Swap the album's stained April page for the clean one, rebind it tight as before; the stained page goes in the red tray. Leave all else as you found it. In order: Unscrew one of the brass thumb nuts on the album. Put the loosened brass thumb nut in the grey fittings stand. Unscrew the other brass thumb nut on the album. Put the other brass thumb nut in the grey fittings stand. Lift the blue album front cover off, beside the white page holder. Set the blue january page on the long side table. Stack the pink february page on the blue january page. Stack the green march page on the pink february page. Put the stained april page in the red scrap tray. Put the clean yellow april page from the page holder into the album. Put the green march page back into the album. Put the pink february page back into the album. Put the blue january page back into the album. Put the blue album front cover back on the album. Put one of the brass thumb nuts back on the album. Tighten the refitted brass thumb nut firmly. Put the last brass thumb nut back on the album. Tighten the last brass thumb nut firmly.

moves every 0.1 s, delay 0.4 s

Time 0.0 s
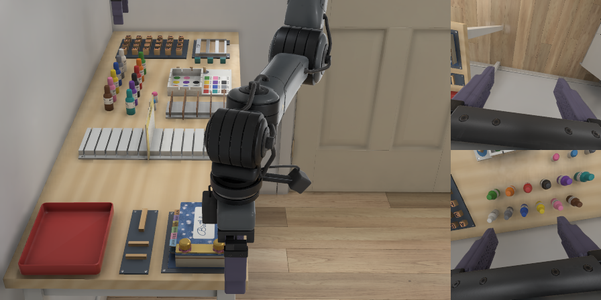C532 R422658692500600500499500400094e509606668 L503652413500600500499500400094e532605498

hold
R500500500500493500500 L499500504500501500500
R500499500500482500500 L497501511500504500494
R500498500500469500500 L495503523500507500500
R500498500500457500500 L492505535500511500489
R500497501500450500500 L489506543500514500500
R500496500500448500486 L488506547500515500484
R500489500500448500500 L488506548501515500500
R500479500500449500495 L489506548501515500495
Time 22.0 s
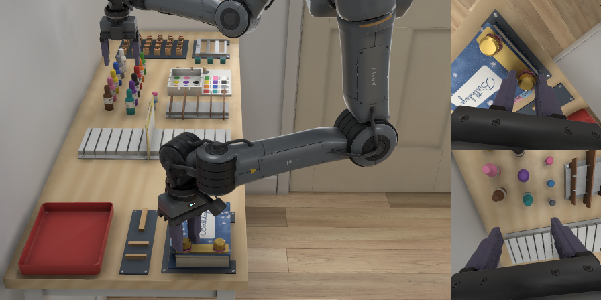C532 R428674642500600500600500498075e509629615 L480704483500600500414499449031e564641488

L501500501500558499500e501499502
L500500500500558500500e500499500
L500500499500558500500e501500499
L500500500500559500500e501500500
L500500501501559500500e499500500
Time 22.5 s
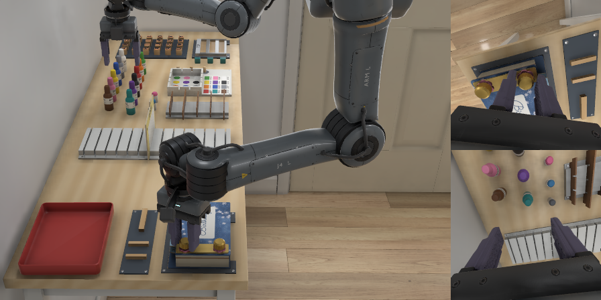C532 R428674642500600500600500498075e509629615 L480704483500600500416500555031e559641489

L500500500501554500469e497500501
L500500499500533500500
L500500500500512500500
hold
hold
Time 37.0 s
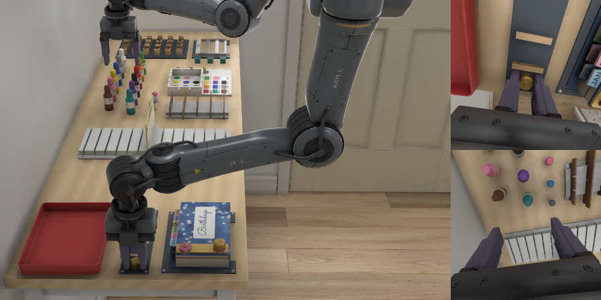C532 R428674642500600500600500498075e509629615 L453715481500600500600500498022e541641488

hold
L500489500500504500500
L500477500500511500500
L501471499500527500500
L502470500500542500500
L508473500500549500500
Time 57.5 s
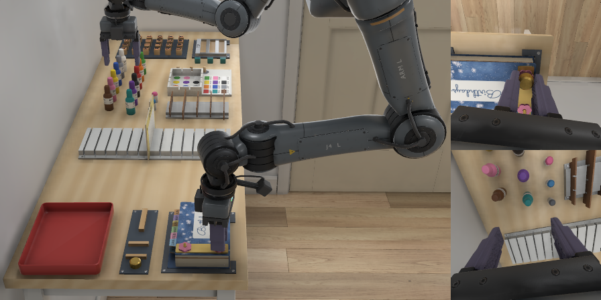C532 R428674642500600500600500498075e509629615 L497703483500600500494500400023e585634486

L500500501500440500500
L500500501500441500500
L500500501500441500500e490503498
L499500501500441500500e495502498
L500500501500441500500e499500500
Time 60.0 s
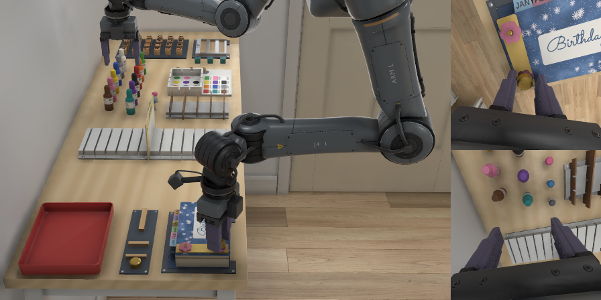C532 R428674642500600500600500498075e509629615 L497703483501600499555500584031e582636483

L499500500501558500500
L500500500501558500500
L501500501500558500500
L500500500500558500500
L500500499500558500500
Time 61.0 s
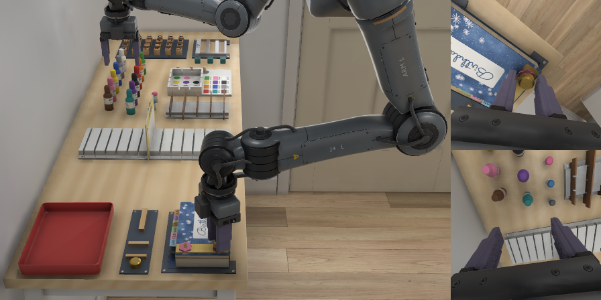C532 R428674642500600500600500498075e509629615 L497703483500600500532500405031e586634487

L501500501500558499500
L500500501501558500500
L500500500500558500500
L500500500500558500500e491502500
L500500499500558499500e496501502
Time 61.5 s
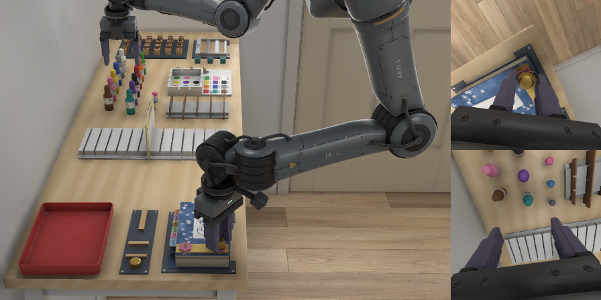C532 R428674642500600500600500498075e509629615 L497703483500600500428500431031e581636489

L500500501500558499500e499500503
L500500501500558500500e500500501
L500500500500558500500e500500500
L500500499500558500500e500500500
L500500500500555500469e500500500
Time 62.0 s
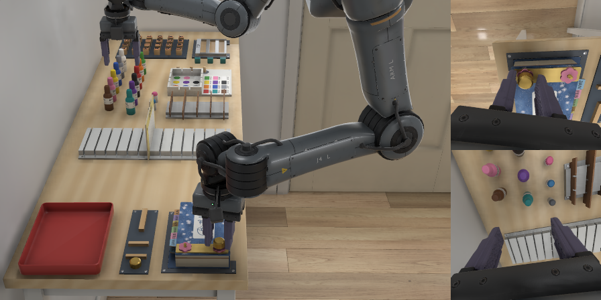C532 R428674642500600500600500498075e509629615 L497703483500600500406500534031e576638489

L500500500500534500500
L500500500500512500500
hold
hold
hold
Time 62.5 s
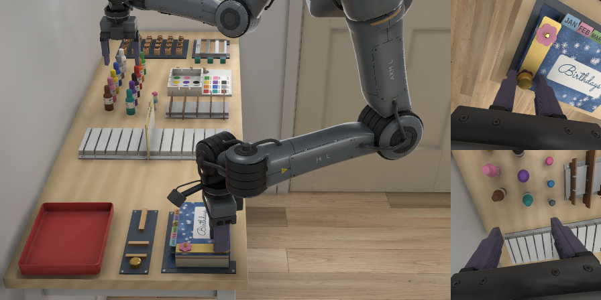C532 R428674642500600500600500498075e509629615 L497703483500600500488500599031e576638490

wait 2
L500500502501474500500
L500500502501449500500
L500500502500442500500
L500500502500441500500
L500500502500441501500
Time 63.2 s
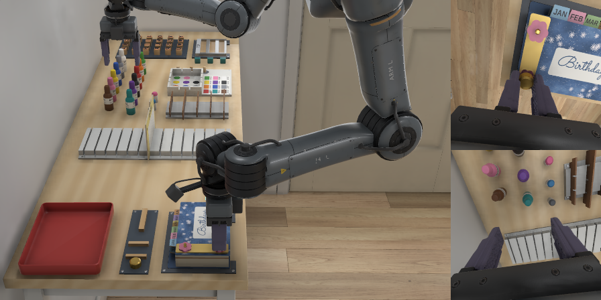C532 R428674642500600500600500498075e509629615 L497703483500600499499501600022e576638490

L500500501500441500500
L500500502500440500500
L500500502500440500500
L500500502500441500500
L500500502500441500500
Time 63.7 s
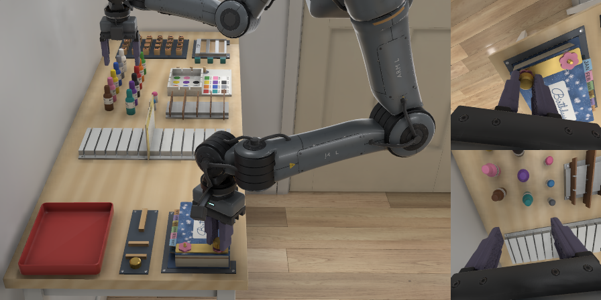C532 R428674642500600500600500498075e509629615 L497703483500600500413500549022e582636489

L500500502500441501500
L500500502500440501500
L500500502500440500500
L500500502501441500500
L500500502500441501500
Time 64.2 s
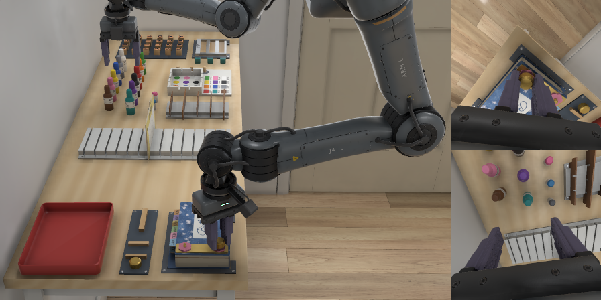C532 R428674642500600500600500498075e509629615 L497703483500600500418500443022e585634487

L500500502500441500500
L500500502501441500500
L500500502500441500500
L500500502500441500500
L500500502500441500500
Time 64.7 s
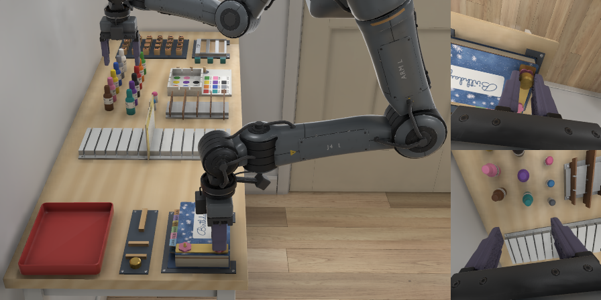C532 R428674642500600500600500498075e509629615 L497703483500600499517499401022e586634485

L500500502500440500500e486505499
L500500502500441500500
L500500502500441500500
L500500502500441500500e492504500
L500500502500441501500e497501502
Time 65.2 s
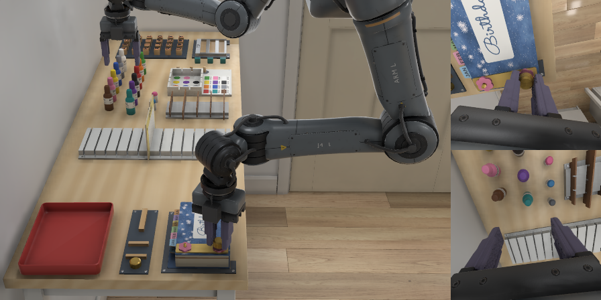C532 R428674642500600500600500498075e509629615 L497703483500600499596499472022e582636483

L500500502500441501500e500501503
L500500502500440500500e501500502
L500500502500441500500e501500502
L500500501500441500500e500500501
L500499501501445500500
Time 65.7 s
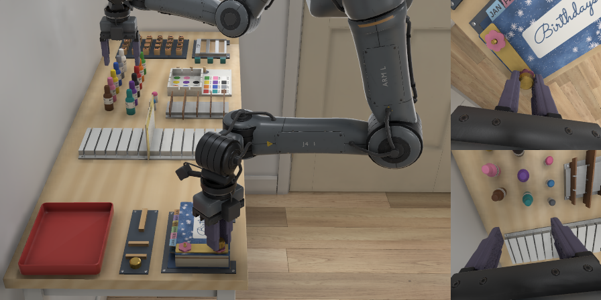C532 R428674642500600500600500498075e509629615 L497703483500600499567500574022e576638482

L500493501500466500500e497501484
L500489501500488500500e501498470
L500491500e501498480
hold
hold
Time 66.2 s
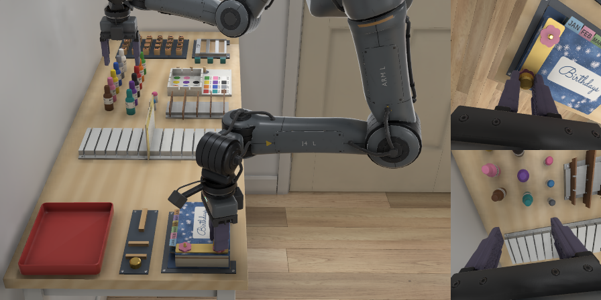C532 R428674642500600500600500498075e509629616 L497702483500600500463500593022e575638483

hold
hold
hold
L500501500
hold
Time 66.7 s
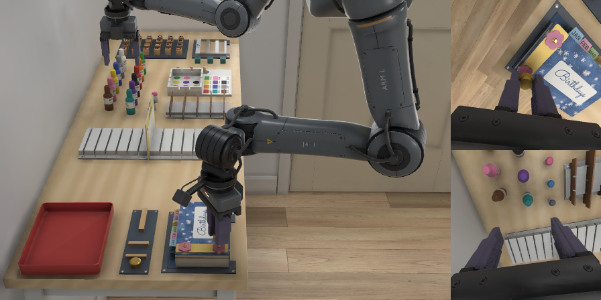C532 R428674642500600500600500498075e509629615 L497699483500600500454500589022e576637475

hold
hold
L492500504500509500500
L482500508500520500500
L470499513500532500500
L462499516500541500500
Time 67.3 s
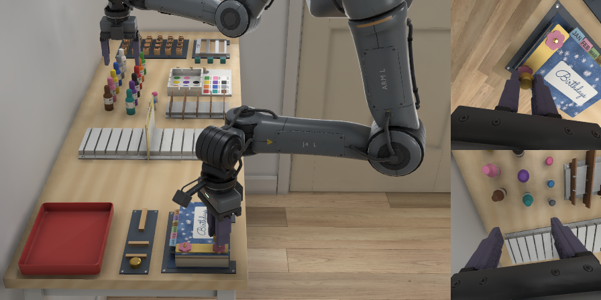C532 R428674642500600500600500498075e509629615 L497700483500600500454500589022e576637476

L458500519500545500500
L456500520501546501500
L457499520501547501500
L457499519501547500500
L458502517500547500500
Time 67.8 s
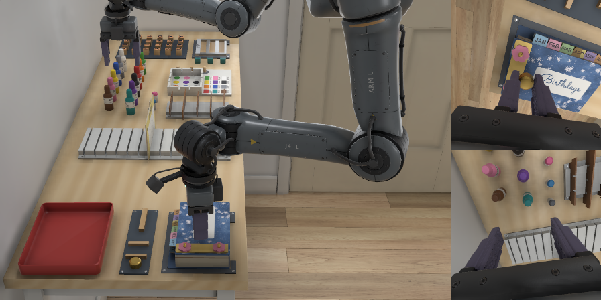C532 R428674642500600500600500498075e509629615 L485700488501600499498501600022e565640474

L462506517500547501500
L475517512501546501500
L488528506501542500500
L497528502500530500500
L500521500500519501500
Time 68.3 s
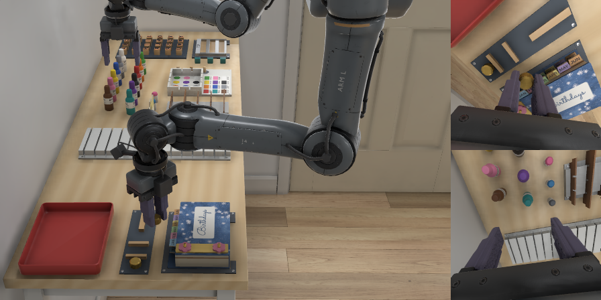C532 R428674642500600500600500498075e509629615 L461700499501600500578500563022e546642483

L500515499500509501500
L501512499500502500512
L500507500
L500502500
hold
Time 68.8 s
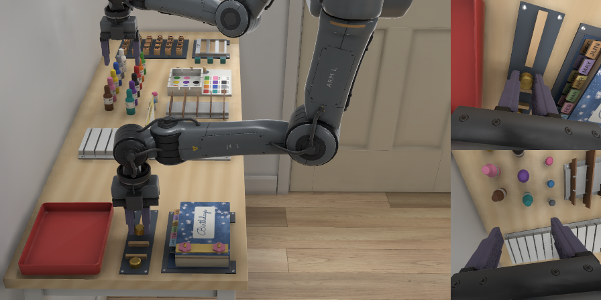C532 R428674642500600500600500498075e509629615 L453712503500600500600500500022e541641490

hold
hold
hold
hold
hold
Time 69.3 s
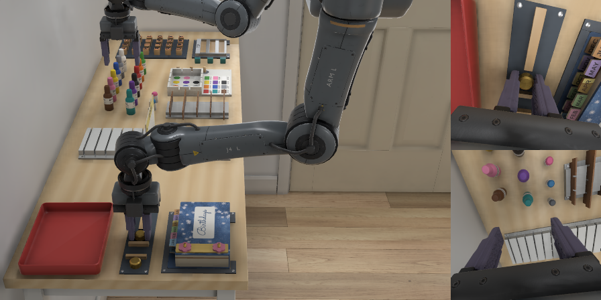C532 R428674642500600500600500498075e509629615 L453715503500600500600500498030e541641490

R500500498501500500500
R500499494502501500500
R500499489503501500500
R500498483504501499500e508505497
R501498477505502499500e511506497
R502499470505502500500e512507496
R504499462505501501500e514507495
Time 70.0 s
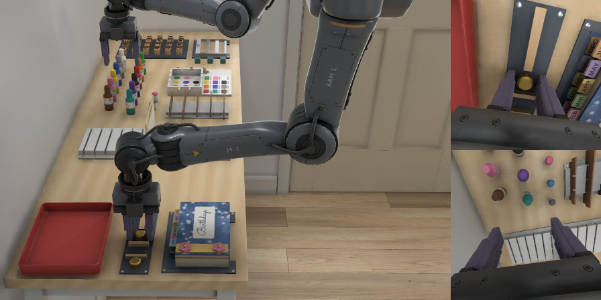C532 R428674641500600502600500498075e509630615 L454715503500600500600500499034e541641490

R507500455504501501500e516508494
R511501448503500502500e518508494
R516502442502500502500e519509493
R522503436501500502500e520508493
R528504432499499502500e521508493
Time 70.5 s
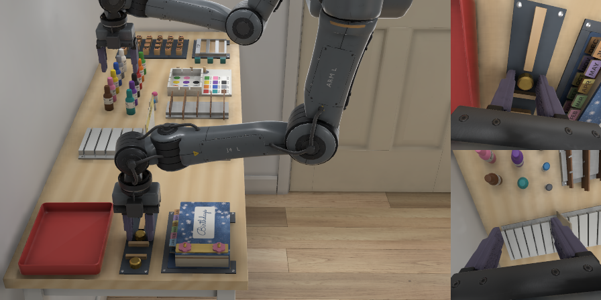C532 R429673627501599511600500495075e515633613 L454715503500600500600500499034e541641490

R535504431497499501500e522507493
R540504433495499500500e522507493
R544502436494498500500e522506494
R546501442494498499500e521505494
R546500448494499498500e519503494
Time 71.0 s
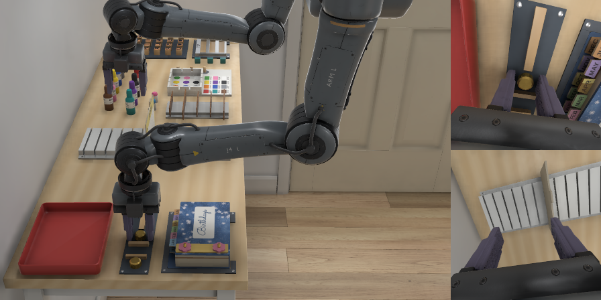C532 R439674593497599514600504495075e526637610 L454715503500600500600500499034e541641490

R542499455494499498500e517503495
R537498464494499498500e515502496
R531498473495499498500e512502497
R522498481497499498500e508501497
R512499490e504500498
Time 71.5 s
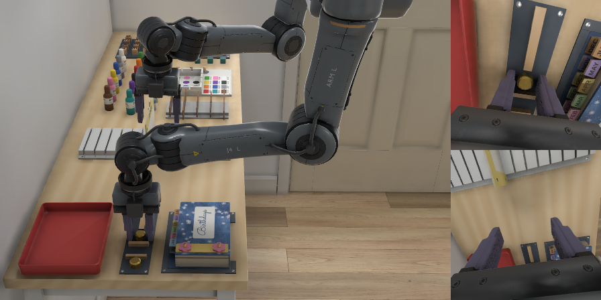C532 R463675559497600504600503497075e537640607 L454715503500600500600500499034e541641490

R504499496499500499500e502500499
hold
hold
hold
R503507495 L500488500
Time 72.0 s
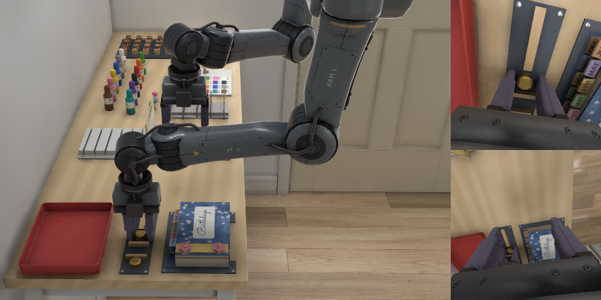C532 R478674545500600497600500499075e543641606 L454715503500600500600500499034e541641490

R507515490 L500476499
R509520486 L502468497
R510522484 L506466494500500500511
R511523484 L515477485501500500500
R512524484 L525490475501500499522
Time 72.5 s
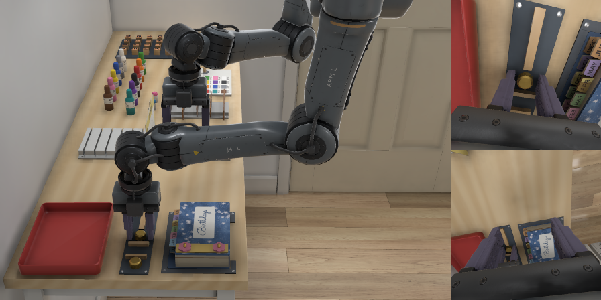C532 R479675544500600497600500498075e543641605 L454713503500600500600500499034e541641490

R512524484 L531498469501500499500
R511523483 L532501467501500500522
R510522484 L533502466501500500500
R509521487 L533502467501500500508
R506518492 L534502470501500500500
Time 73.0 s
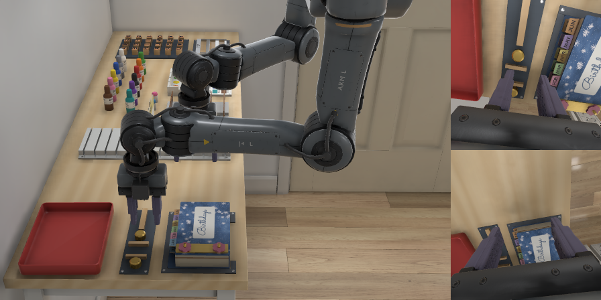C532 R484688536500600497600499498075e546641603 L460700496500600501600500499045e549642485

R502514497 L535503475
R500508499 L530504486
R500502500 L523504495
L512502499
L504501500
